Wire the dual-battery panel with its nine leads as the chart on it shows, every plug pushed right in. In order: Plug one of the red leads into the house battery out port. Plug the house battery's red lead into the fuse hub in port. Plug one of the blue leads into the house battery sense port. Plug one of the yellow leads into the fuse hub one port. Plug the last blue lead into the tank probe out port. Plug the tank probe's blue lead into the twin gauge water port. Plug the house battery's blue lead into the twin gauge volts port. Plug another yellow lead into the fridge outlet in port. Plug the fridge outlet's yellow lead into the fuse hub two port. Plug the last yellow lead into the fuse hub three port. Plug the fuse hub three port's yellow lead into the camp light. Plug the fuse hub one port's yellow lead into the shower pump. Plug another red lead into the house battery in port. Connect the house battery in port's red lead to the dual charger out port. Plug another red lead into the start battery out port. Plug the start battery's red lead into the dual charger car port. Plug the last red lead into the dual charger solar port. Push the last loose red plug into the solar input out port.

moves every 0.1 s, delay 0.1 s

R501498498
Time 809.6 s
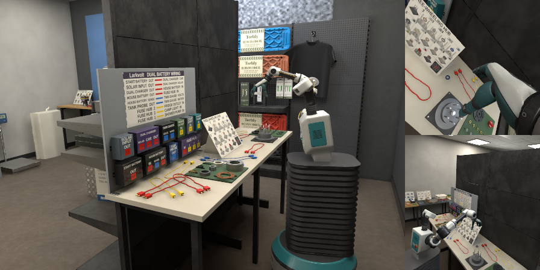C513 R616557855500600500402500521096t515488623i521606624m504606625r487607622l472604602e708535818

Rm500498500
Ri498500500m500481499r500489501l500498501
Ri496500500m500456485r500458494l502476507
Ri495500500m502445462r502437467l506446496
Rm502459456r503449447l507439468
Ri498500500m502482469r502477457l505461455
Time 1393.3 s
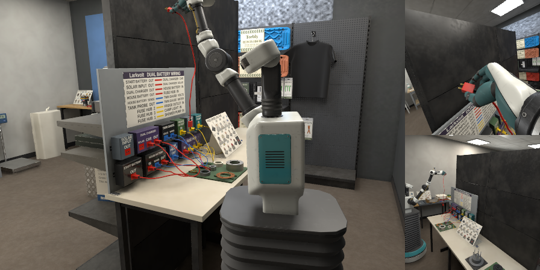C513 R470431627417542537513450586010t517528624i517563625m507545563r490543556l478541551e522495556

hold
hold
hold
hold
hold
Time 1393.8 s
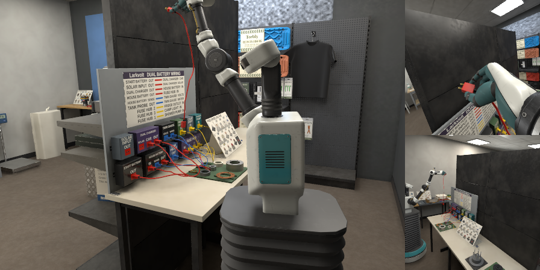C513 R470431627417542537513450586010t517528624i517563625m507545563r490543556l478541551e522495556

hold
hold
hold
hold
hold
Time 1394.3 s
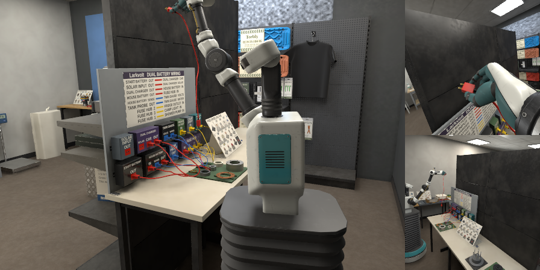C513 R470431627417542537513450586010t517528624i517563625m507545563r490543556l478541551e522495556

hold
hold
hold
hold
hold
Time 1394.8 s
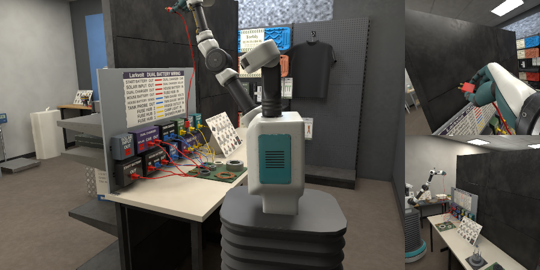C513 R470431627417542537513450586010t518528624i517563625m507545563r490543556l478541551e522495556

hold
hold
hold
hold
hold
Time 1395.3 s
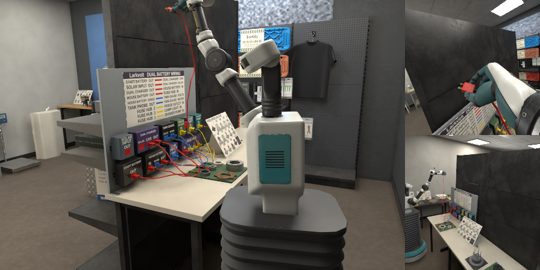C513 R470431627417542537513450586010t518528624i517563625m507545563r490543556l478541551e522495556

hold
Rt502529489
hold
hold
hold
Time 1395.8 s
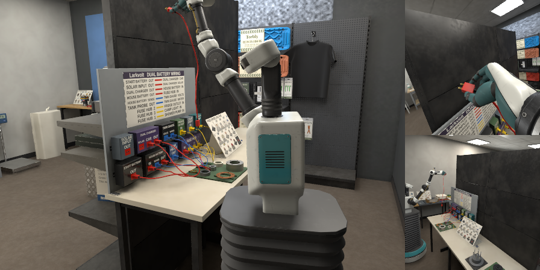C513 R470431627417542537513450586010t517528624i517563625m507545563r490543556l478541551e522495556

hold
hold
hold
hold
hold
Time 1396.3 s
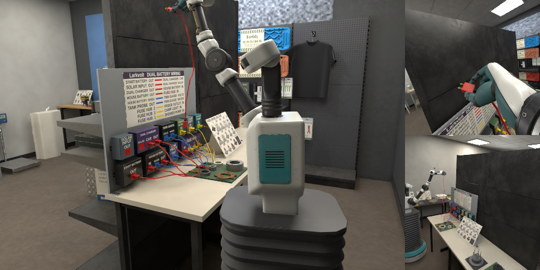C513 R470431627417542537513450586010t517528624i517563625m507545563r490543556l478541551e522495556

hold
hold
hold
hold
hold
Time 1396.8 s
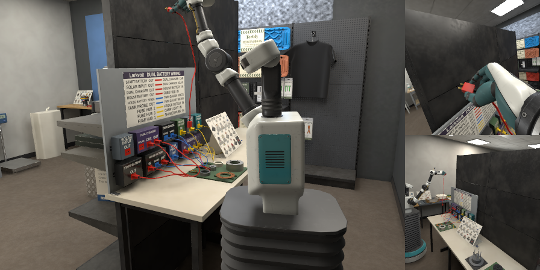C513 R470431627417542537513450586010t517528624i517563625m507545563r490543556l478541551e522495556

hold
hold
hold
hold
hold
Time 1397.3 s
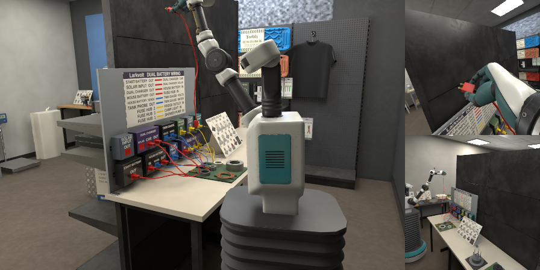C513 R470431627417542537513450586010t517528624i517563625m507545563r490543556l478541551e522495556

Rt501529489
hold
R501499496500502499500
R501501493500504498500
R501503489500506497500
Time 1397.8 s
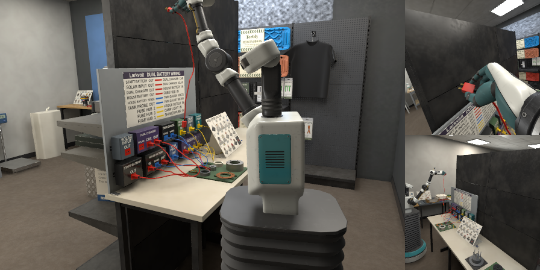C513 R470431627418542538514450585010t517528624i517563625m507545563r490543556l478541551e521495555

R501504486499508496500
R501506482499510496500
R502508479499512496500
R503511475499515496500
R503513472498518496500
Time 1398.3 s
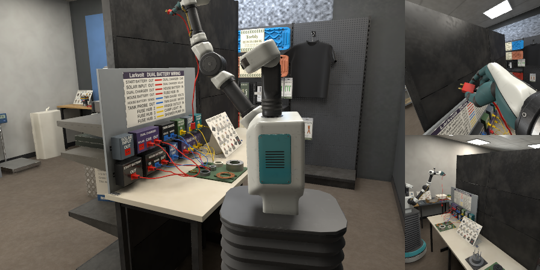C513 R470435621426547549523450583010t516528624i517563625m507545563r490543556l478541551e514499552

R504516466499520497500
R506520462499523498500
R508525456500525500500
R509530452501527501500
R510534450502527502500
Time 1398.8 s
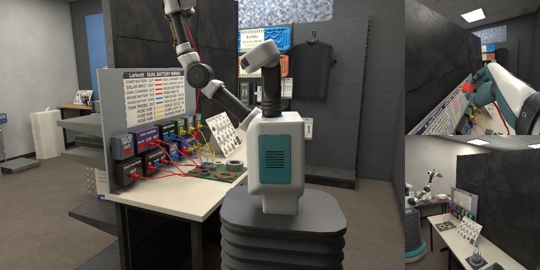C513 R474444606449550570548450572010t516528624i517563625m507545563r490543556l478541551e501510543

R511537450502527503500
R513538452502526505500
R513538456502524505500
R513537462502521505500
R512536468501519504500
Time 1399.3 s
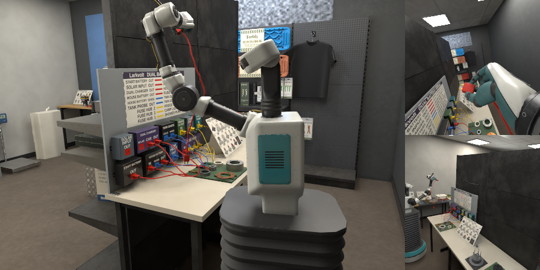C513 R480462584479545587577452543010t516528624i517563625m507545563r490543556l478541551e488530533

R511534474501517503500
R509532480501515503500
R508529486501513502500
R507526492500511502500t504528489
R506525497500510501500
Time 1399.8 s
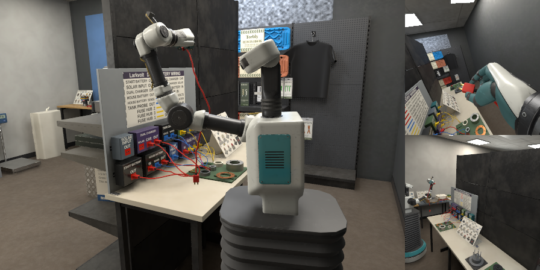C513 R486479573501542591588456519010t516528624i517563625m507545563r490543556l478541551e483547530

R505524501500509501500
R503523507500508500500
R502522513499506500500
R501521521499505500500
R501521528499504499500
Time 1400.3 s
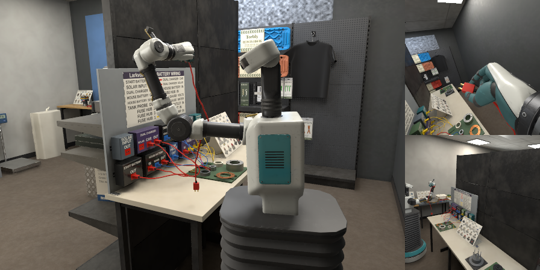C513 R488492575513542590590457507010t516528624i517563625m507545563r490543556l478541551e482558534

R501522534
R501523539500501498500
R501524544500500498500
R501526550500500497500
R502528553499498498500
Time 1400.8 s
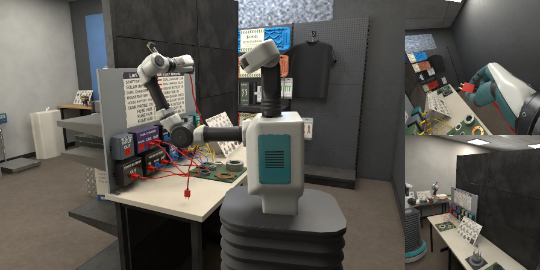C513 R487504593517542589589455504010t517528624i517563625m507545563r490543556l478541551e485569547

R503529554499497497500
R503528552500496498500
R503529552500495498500
R503532551499494498500
R503534550499492498500
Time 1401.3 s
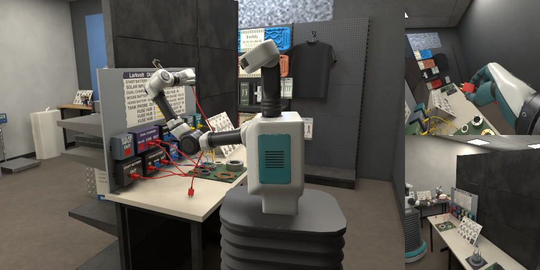C513 R488519621515542590587451508010t517528624i517563625m507545563r490543556l478541551e494581565

R502537548498491499500
R501539545496490500500
R500536534497487502500
R499531522498484505500
R498521493501485510500
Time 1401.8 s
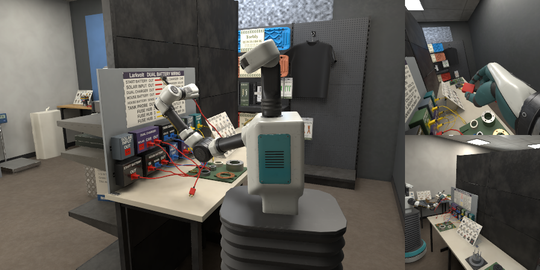C513 R487538644501545589584451524010t517528624i517563625m507545563r490543556l478541551e508593577

R498513464501488514500
R493521452498490513500
R487534459492491509500
R478546474488490504500
R471548484486489501500
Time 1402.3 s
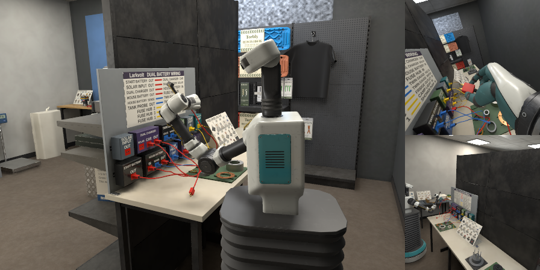C513 R484550632475546585584467543010t517528624i517563625m507545563r490543556l478541551e512606571

R466547490485487499500
R462545492485485499500
R459543493486484500500
R457541494487483500500
R457540494488483500500
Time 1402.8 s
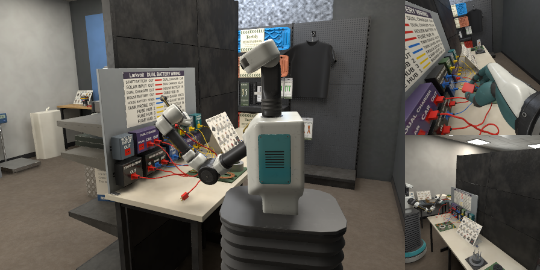C513 R466574626458564564572481567010t517528624i517563625m507545563r490543556l478541551e511613562

R456540495488482501500
R459538494489483502500
R464533493490486503500
R473526492492489502500
R481518493494492502500
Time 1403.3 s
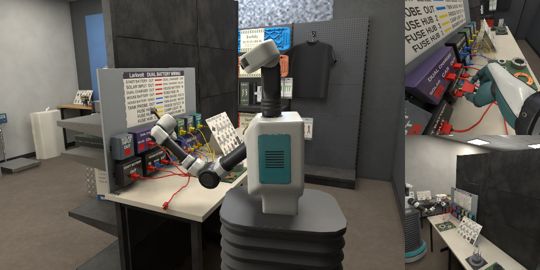C513 R445595622443573537551496586010t517528624i517563625m507545563r490543556l478541551e512616558

R490509495496495501500
R497502497498498501500
hold
hold
R501498499
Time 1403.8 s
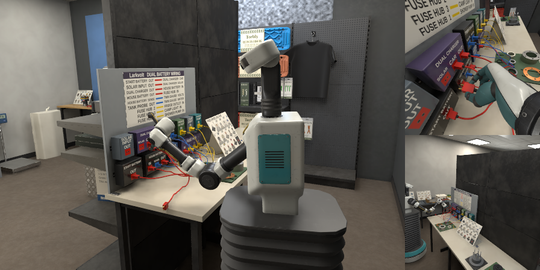C513 R439600620439574528544503590010t517528624i517563625m507545563r490543556l478541551e512617557

hold
hold
R500498500
hold
hold
Rt505528489
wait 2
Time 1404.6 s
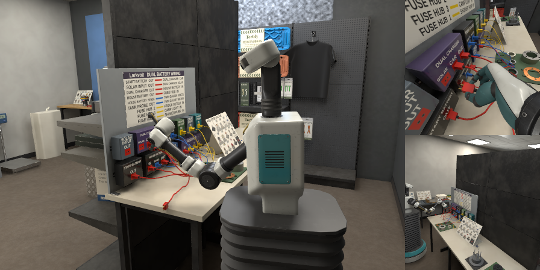C513 R439600620439574528544503590010t517528624i517563625m507545563r490543556l478541551e512616557

hold
hold
hold
Rt501528489
hold
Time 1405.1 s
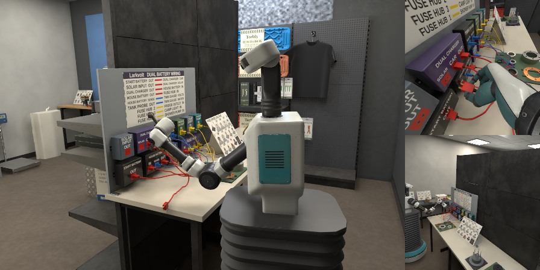C513 R439600620439574528544503590010t519528624i517563625m507545563r490543556l478541551e512616557

R497498502500500499500
R492498507501499497500
R488498510501499496500
R488498510501499496500
R488498510500499496500
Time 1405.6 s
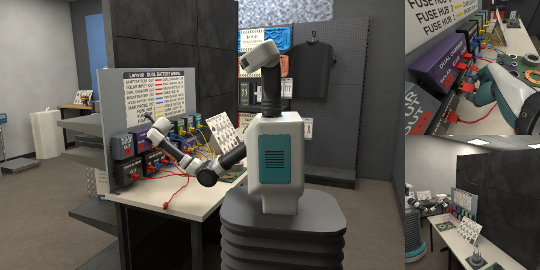C513 R435601623441576528544501590010t518528624i517563625m507545563r490543556l478541551e510614558

R488498510500498496500
R489498509501498497500
R491498508501499497500
R493497506
R495497504
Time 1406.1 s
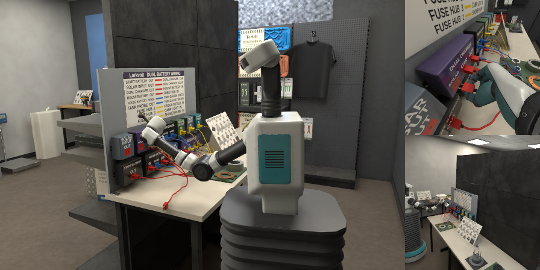C513 R430601628446579527542497591010t518528624i517563625m507545563r490543556l478541551e505608559

R498498501500500499500
hold
hold
hold
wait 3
R499497499500501500500
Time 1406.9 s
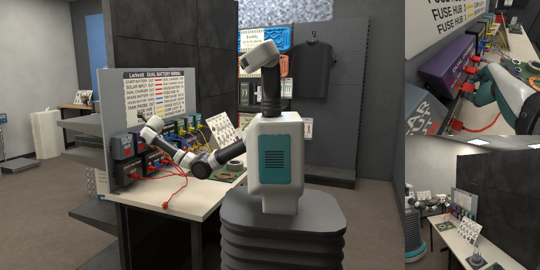C513 R429601629447580527541497591010t518528624i517563625m507545563r490543556l478541551e504606560

R498497499500502500500
R498497500500502500500
R499498500
R499497500
R499498500
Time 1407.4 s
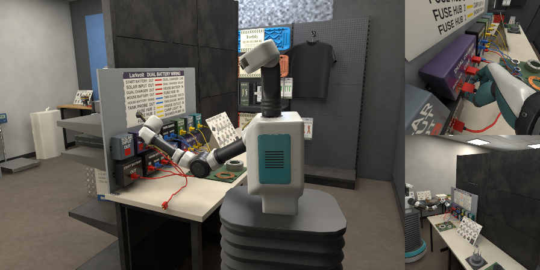C513 R428601630447580528543497590010t518528624i517563625m507545563r490543556l478541551e503604559

R498498500
R498498500
hold
hold
hold
hold
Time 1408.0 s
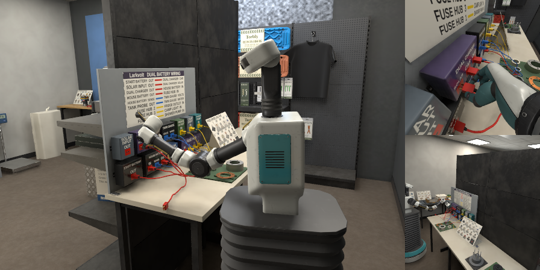C513 R427601630447580528543497590010t517529624i517563625m507545563r490543556l478541551e502604559

R498498499500501500500
R497498498499502499500
R496499499
R496499499
R496499500
R496497500
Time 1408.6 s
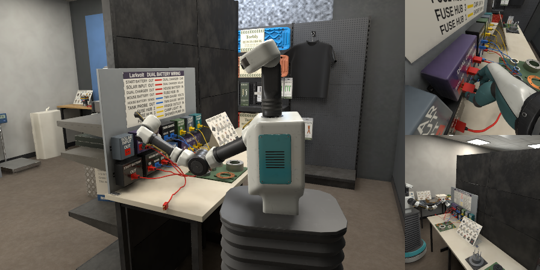C513 R426601630449581528545497589010t516529624i517563625m507545563r490543556l478541551e501602559

R496496499
R495496498
R494498498i504471487
R493499498
R493500499
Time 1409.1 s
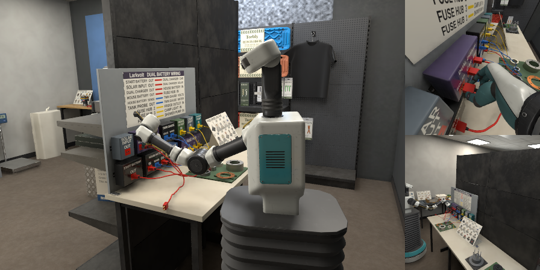C513 R426600630449581528546497589010t515529623i516564625m507545563r490543556l478541551e500600559

R493501500
R493501501
R493499502
R493499501
R493499500
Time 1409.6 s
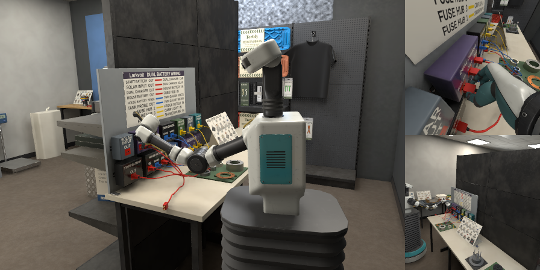C513 R425600631449581529546497589010t514529623i515564625m507545563r490543556l478541551e499599559

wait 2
R492500498t507526490
R491501498
R491502499
R492502500t503527489
R494501500
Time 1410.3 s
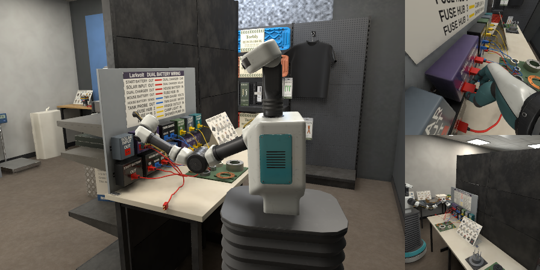C513 R424600631449581529546497589010t515529623i515564625m507545563r490543556l478541551e499599559

R494499500
hold
R494498499
hold
R494500498
hold
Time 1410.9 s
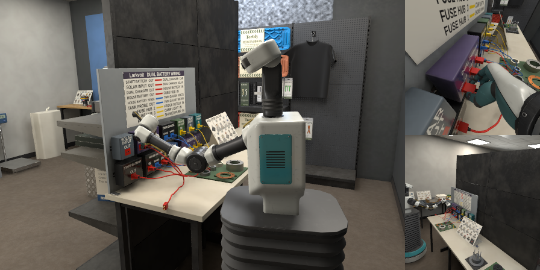C513 R424600631449581529546497589009t514530623i515564625m507545563r490543556l478541551e499599559

hold
R494500499
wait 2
R498500499t502514496i502484495
R502499499t500501500i500499500
R503499499t500498500i500502500
Rt499496500i500504500
Rt500493500i500507500m500500502r500499502l500499501
